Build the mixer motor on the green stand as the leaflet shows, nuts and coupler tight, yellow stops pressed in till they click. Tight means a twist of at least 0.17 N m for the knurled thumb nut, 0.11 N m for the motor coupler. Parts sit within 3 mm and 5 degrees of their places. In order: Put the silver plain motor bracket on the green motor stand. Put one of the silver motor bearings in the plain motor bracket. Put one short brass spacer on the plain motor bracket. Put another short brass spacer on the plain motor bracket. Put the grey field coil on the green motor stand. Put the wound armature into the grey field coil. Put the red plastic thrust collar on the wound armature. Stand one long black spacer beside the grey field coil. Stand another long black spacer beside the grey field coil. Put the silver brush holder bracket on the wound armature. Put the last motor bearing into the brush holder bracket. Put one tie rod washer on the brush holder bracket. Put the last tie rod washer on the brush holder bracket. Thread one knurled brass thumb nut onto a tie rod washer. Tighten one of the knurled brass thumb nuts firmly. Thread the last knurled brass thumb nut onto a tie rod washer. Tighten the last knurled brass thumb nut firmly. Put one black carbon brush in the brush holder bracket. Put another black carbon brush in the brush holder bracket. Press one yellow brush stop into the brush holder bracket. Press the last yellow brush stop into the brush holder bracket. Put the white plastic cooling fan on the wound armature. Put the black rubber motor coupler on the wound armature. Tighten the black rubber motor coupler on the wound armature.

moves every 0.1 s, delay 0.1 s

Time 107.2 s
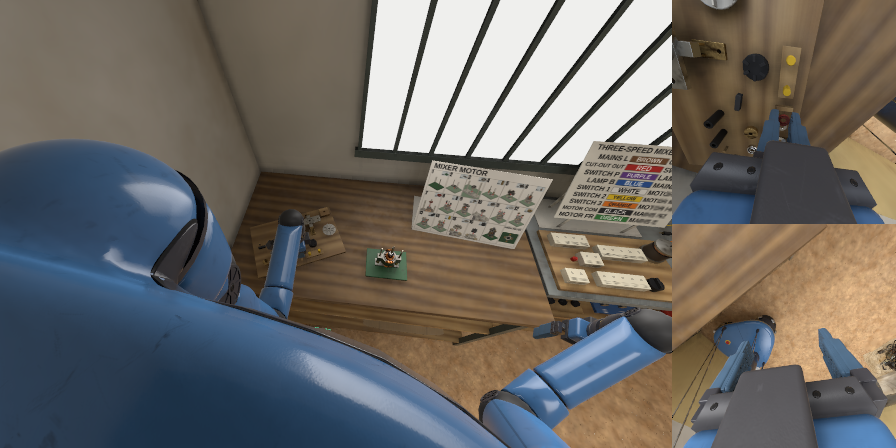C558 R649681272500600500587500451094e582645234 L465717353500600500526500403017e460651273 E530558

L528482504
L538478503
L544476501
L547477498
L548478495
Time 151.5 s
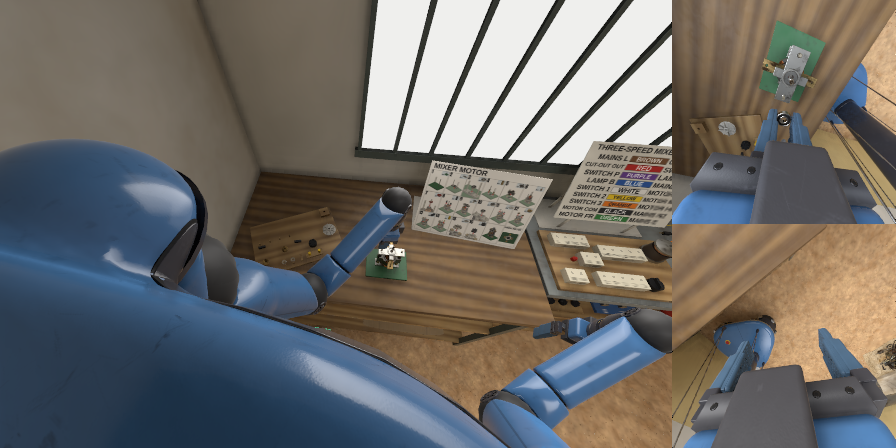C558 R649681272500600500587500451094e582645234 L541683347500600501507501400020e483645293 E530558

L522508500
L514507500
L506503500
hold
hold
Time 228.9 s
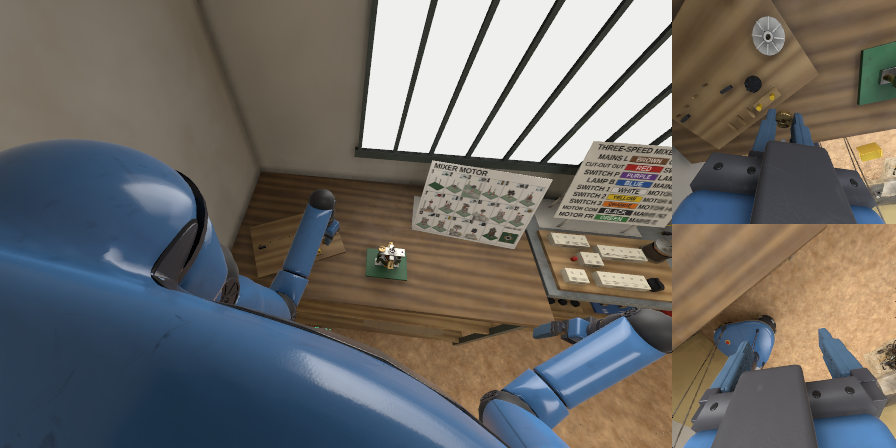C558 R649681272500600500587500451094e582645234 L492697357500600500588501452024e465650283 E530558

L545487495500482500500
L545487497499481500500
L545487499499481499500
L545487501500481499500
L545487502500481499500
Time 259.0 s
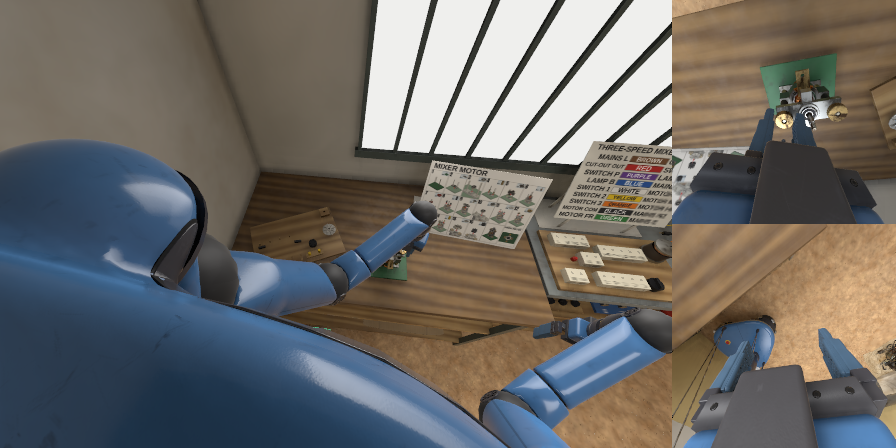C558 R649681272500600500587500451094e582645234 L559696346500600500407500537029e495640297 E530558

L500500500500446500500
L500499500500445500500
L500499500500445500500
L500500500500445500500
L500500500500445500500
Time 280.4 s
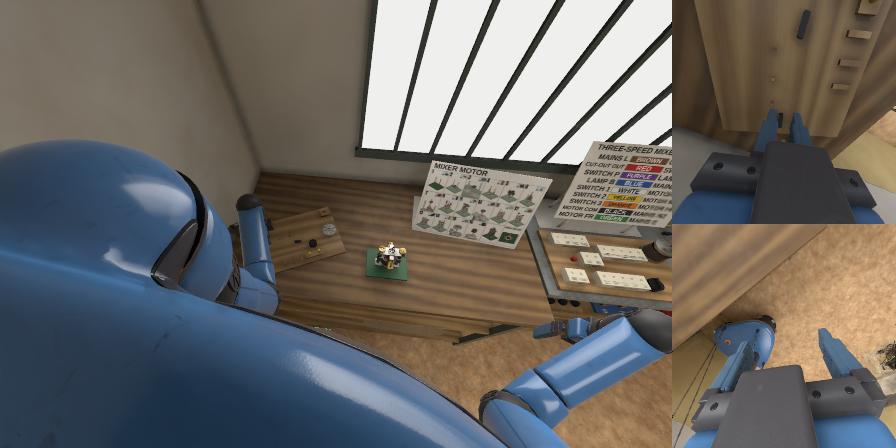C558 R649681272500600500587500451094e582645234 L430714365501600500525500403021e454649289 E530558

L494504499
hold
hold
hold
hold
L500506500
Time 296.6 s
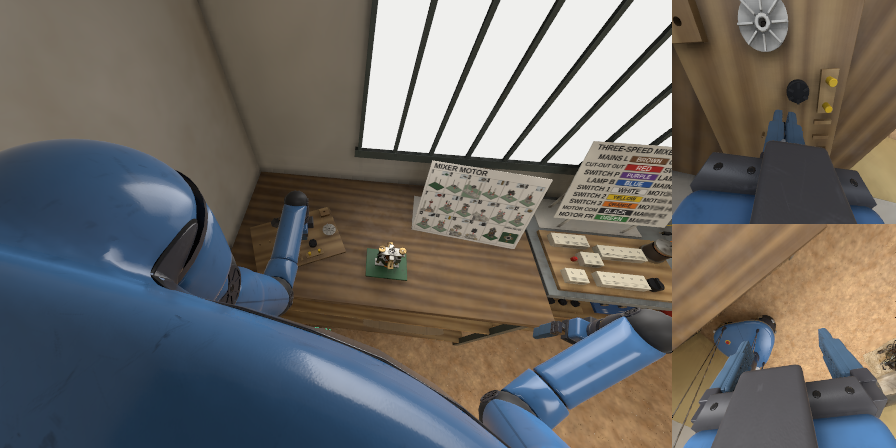C558 R649681272500600500587500451094e582645234 L468716371499600500507500400007e462649291 E530558

L532489485500518500500
L531490483500519499500
L530492481500519499500
L530493481500519500500
L530493480499519500500
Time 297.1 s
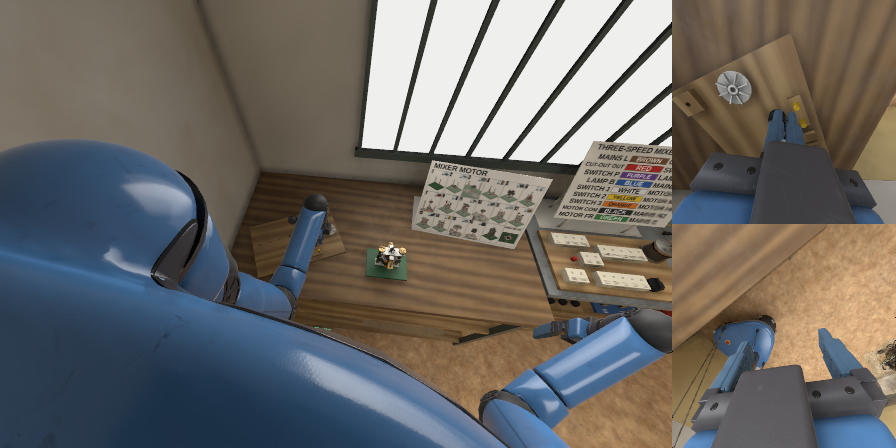C558 R649681272500600500587500451094e582645234 L485710363500600501472501404007e464650285 E530558

L530494480499519499500
L530494480500519499500
L529493479500519500500
L529493478500519500500
L529494478499519499500
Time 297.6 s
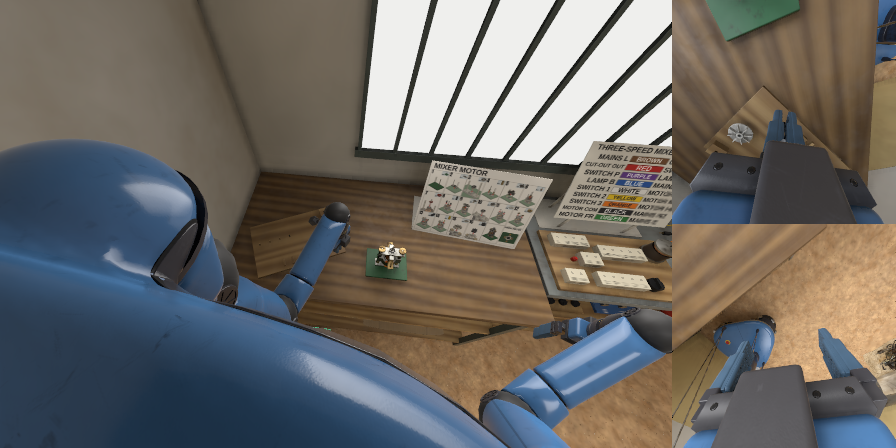C558 R649681272500600500587500451094e582645234 L502707352499600501440500420007e465651280 E530558

L529493479499519499500
L529493480500519500500
L529494479500519500500
L529494479499519500500
L529493480499518499500
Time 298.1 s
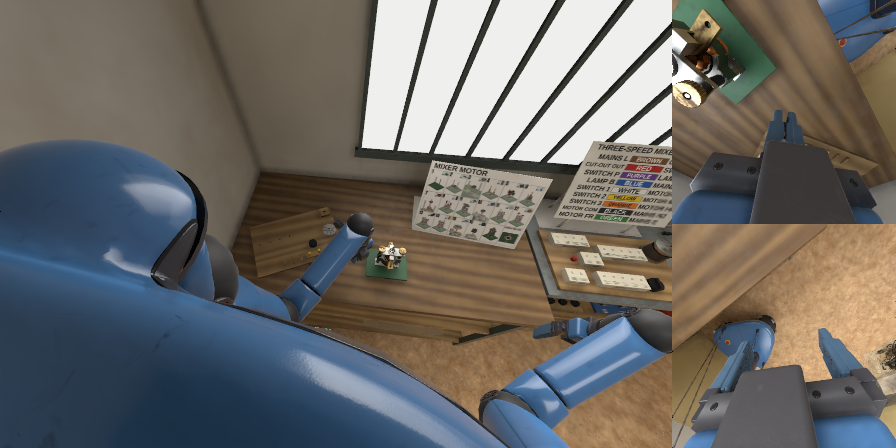C558 R649681272500600500587500451094e582645234 L518703340499600501415500448007e467651279 E530558

L530493480500518499500
L530494480500519500500
L530495481499519500500
L531495483499519500500
L531497486500518500500
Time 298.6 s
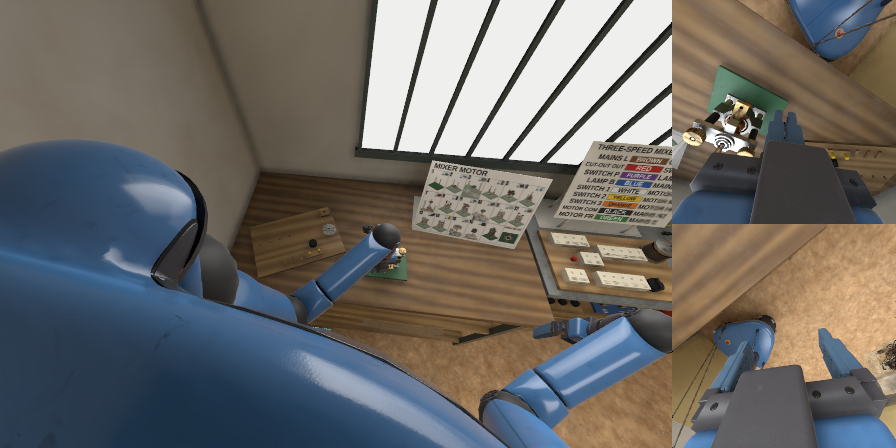C558 R649681272500600500587500451094e582645234 L535700330500600500402500481007e473650280 E530558

L527502495500516499500
L521506503500514499500
L513508508500509500500
L506507510500504500500
L501504507
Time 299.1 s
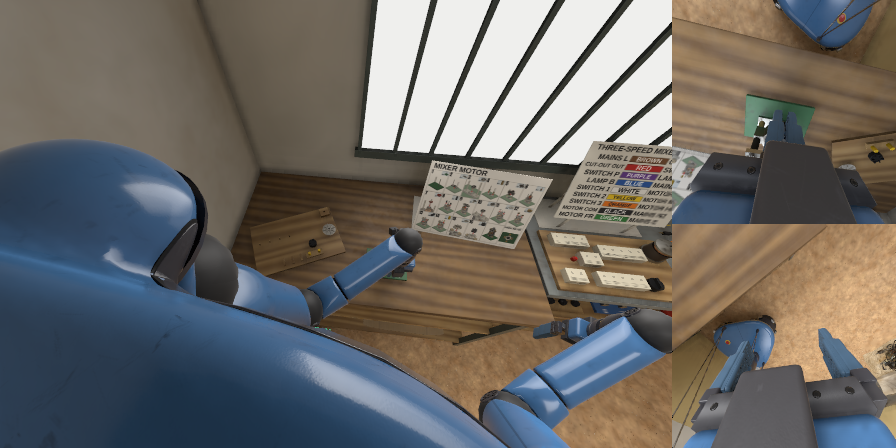C558 R649681272500600500587500451094e582645234 L548702328499600500400499509007e481648284 E530558

hold
hold
hold
hold
hold
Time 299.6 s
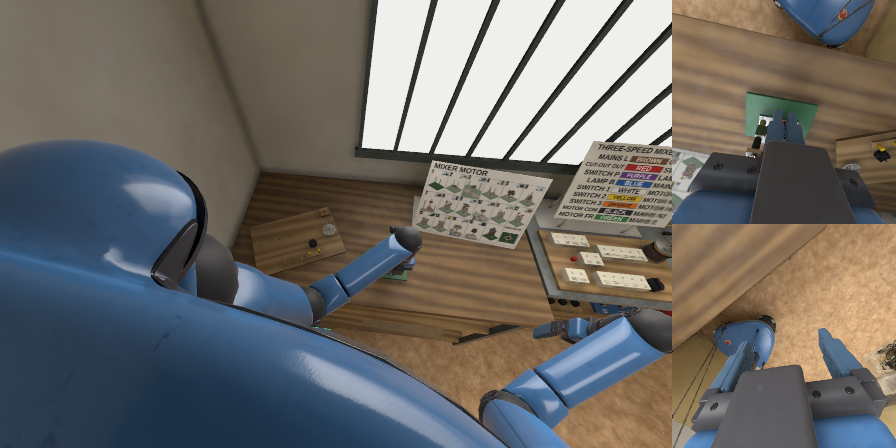C558 R649681272500600500587500451094e582645234 L548703330500600500400500510007e482647285 E530558

hold
hold
L500503500
L501505501
L501504502
L500503503
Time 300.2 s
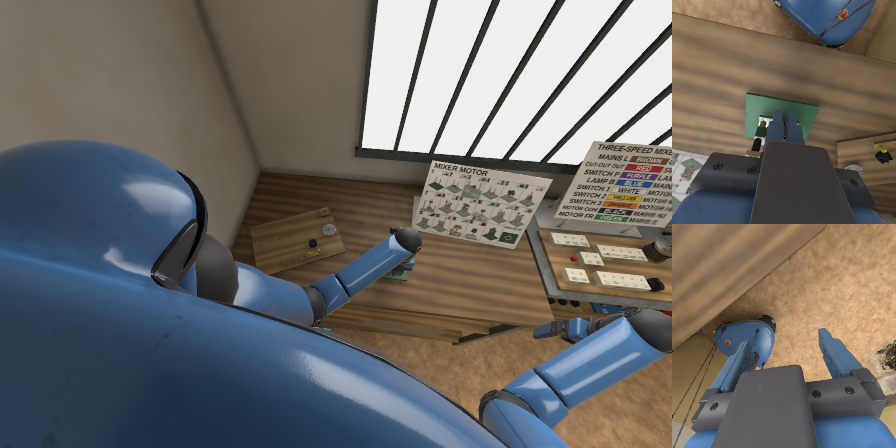C558 R649681272500600500587500451094e582645234 L548704330500600500400500510007e482647285 E530558

L500501504
L500500504
L500500503
hold
hold
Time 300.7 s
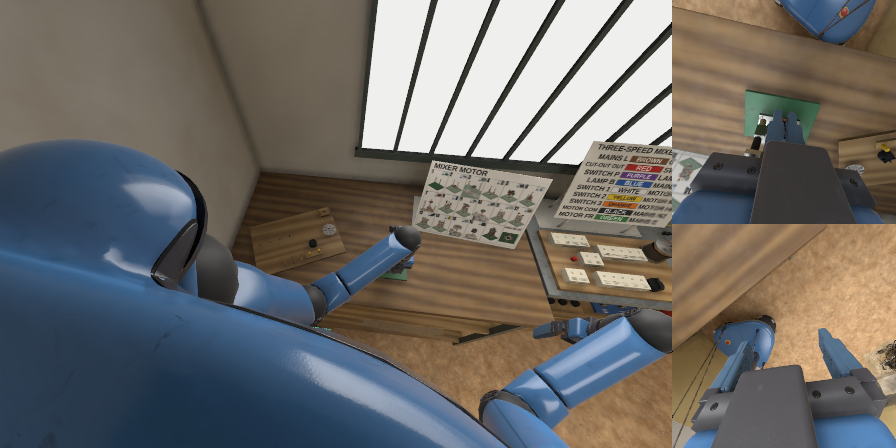C558 R649681272500600500587500451094e582645234 L548705332500600500400500510007e483647286 E530558

hold
L501500502
L501500505
L501500507
L501500507
L501500506
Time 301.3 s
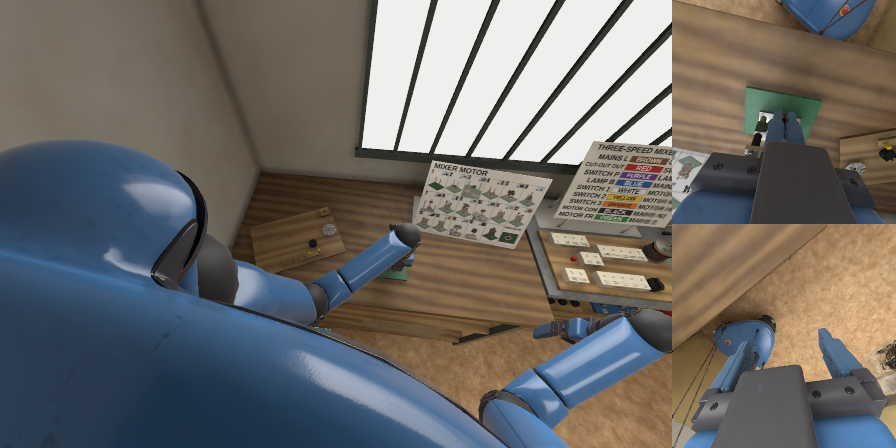C558 R649681272500600500587500451094e582645234 L549705334500600500400500510007e484647287 E530558

L501500505500500499514
L500500503500500499511
hold
hold
hold
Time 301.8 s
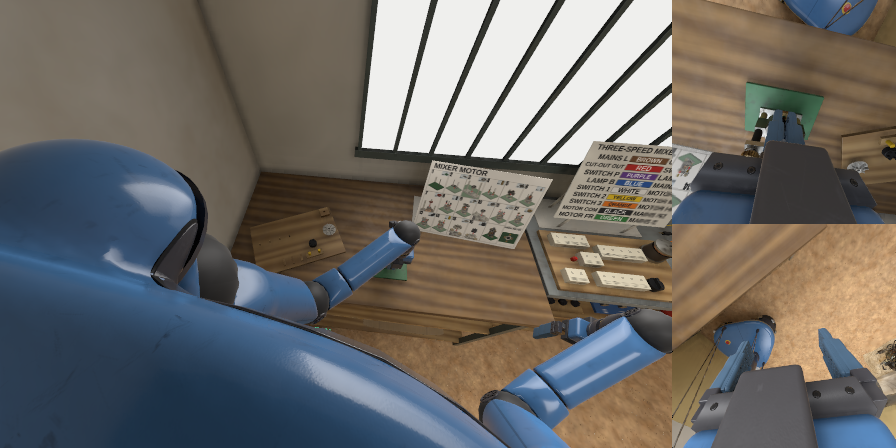C558 R649681272500600500587500451094e582645234 L549705336501600500400501510011e484646288 E530558

hold
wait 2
L499494492
L498488484
L495486482
L490487487499500500504
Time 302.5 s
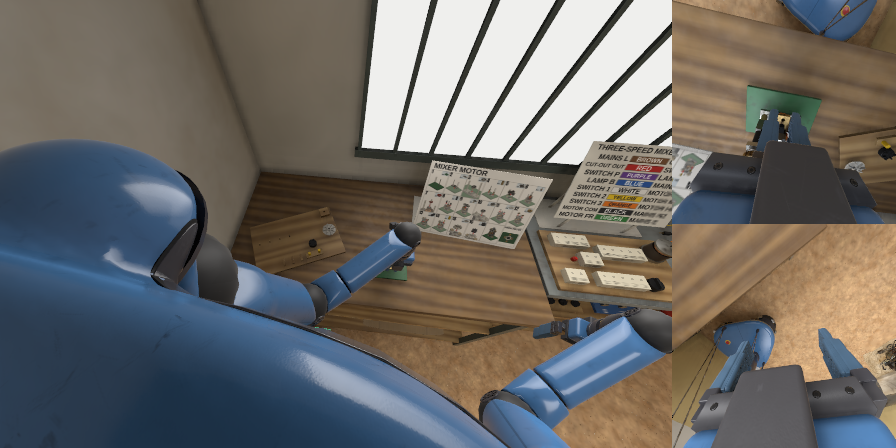C558 R649681271500600500587500451094e582645234 L548703332501600500400501510018e483647286 E530558

L483493497499499501500
L476499509
L467504519500499500500
L460506526500498500500
L455509526500498500500
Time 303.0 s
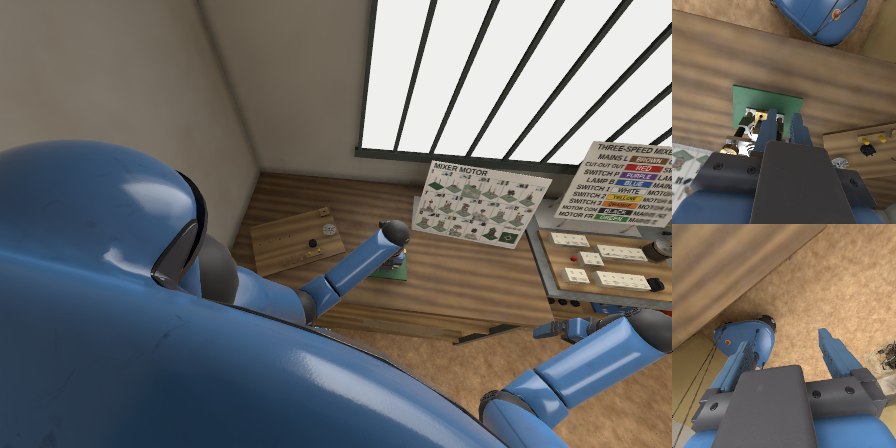C558 R649681272500600500587500451094e582645234 L537700334500600500400500508022e475649283 E530558

L454510525500498500500
L453510522501498501504
L451510520
L450510518500499500500
L450510515500498500500
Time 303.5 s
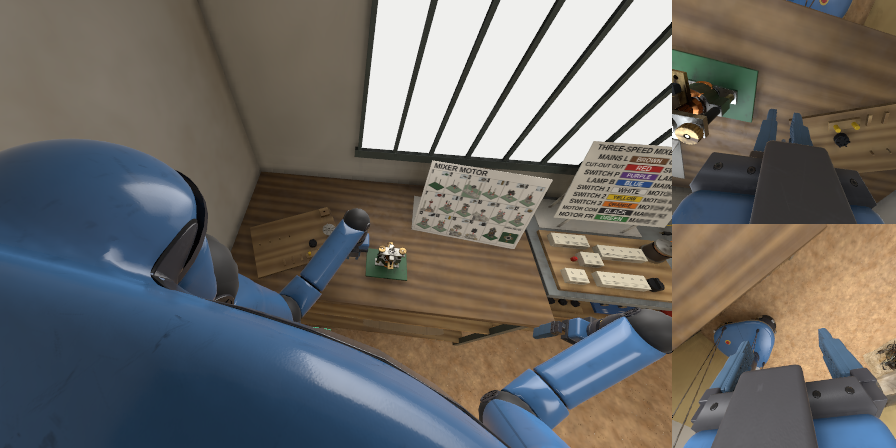C558 R649681272500600500587500451094e582645234 L509706347500600500400500505026e465651279 E530558

L453510513501498501497
L456511511501498501500
L464511511
L474511510500499501500
L484509510
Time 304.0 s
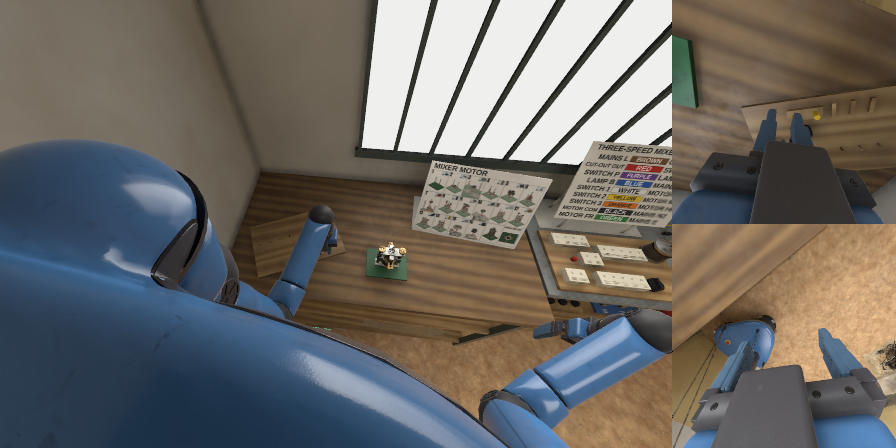C558 R649681272500600500587500451094e582645234 L487711353501600500400501502023e462651277 E530558

L492507510
L497504506
hold
hold
hold
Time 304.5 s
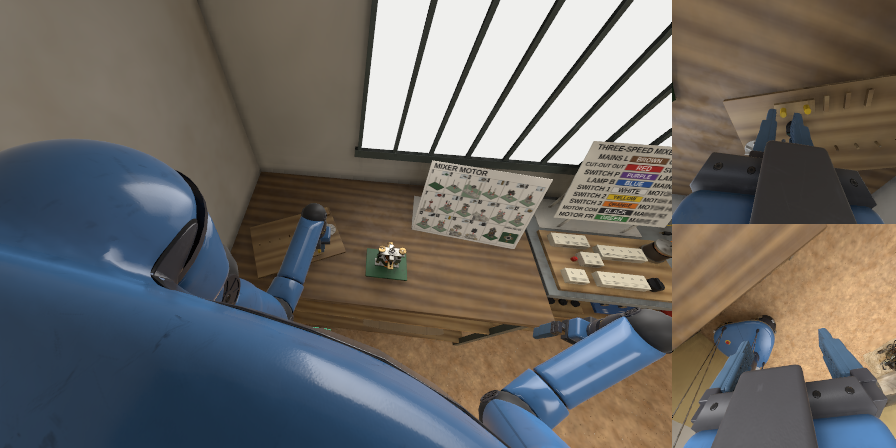C558 R649681271500600500587500451094e582645234 L482714357500600500400500501023e462651279 E530558

hold
hold
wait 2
L500500500
L500501501
hold
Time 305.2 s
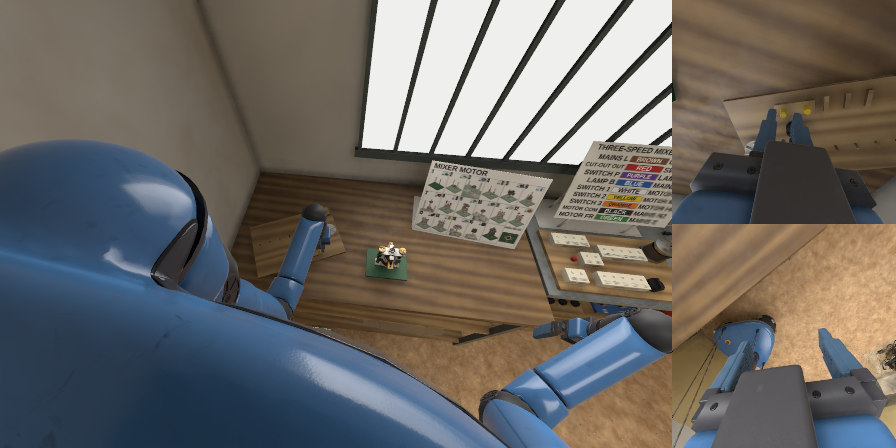C558 R649681272500600500587500451094e582645234 L483714357500600500400500501023e462651279 E530558

hold
hold
L499506500
L499512500500499499500
L500515500
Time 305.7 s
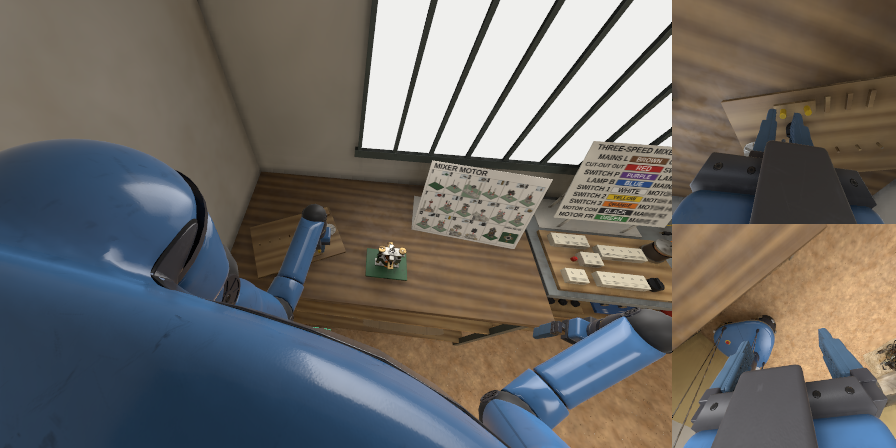C558 R649681272500600500587500451094e582645234 L482716357500600500400500501023e463651280 E530558

L500515500
L500512500
L500508500
L500504500
hold
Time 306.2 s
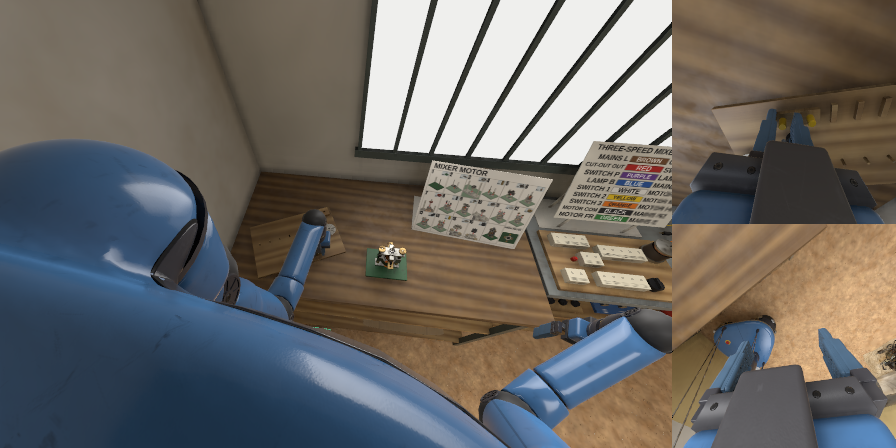C558 R649681272500600500587500451094e582645234 L482723357501600500400501500023e463651280 E530558

L500500500
L500500500500500500477
hold
hold
hold
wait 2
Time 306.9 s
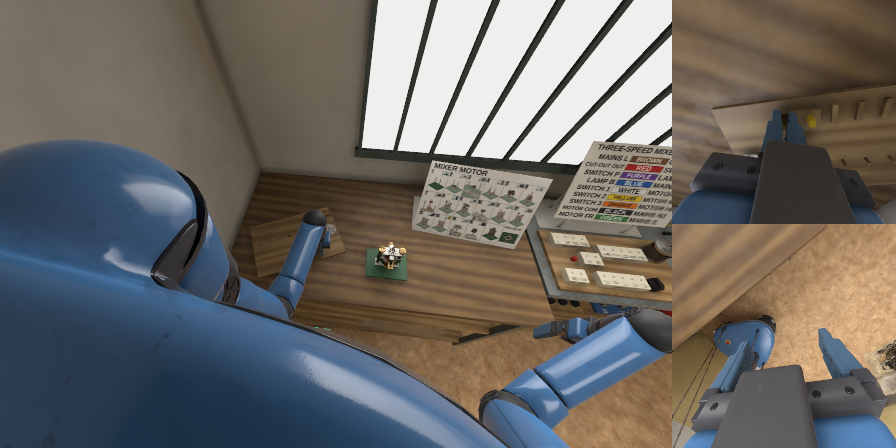C558 R649681272500600500587500451094e582645234 L482723357501600500400501500010e463651281 E530558

L500498500
L500491500
L500484499
L500483499
L500486499
L500492500
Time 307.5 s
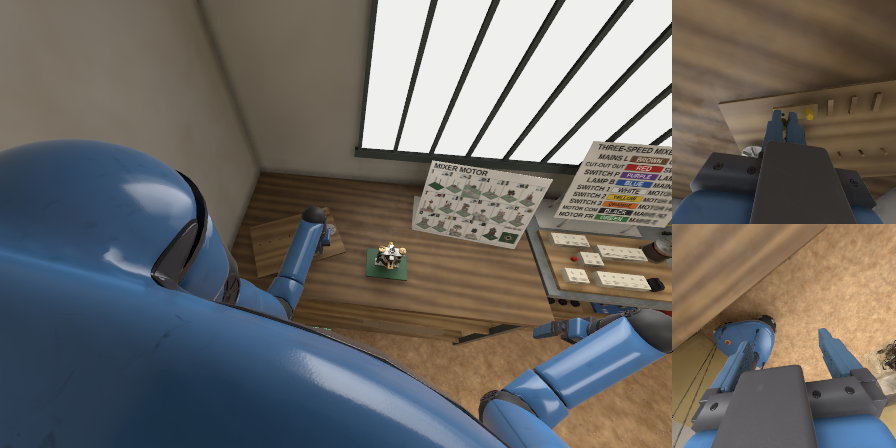C558 R649681272500600500587500451094e582645234 L482718357501600500400501500010e462651280 E530558

hold
hold
hold
L504494494
L511489488500501500500
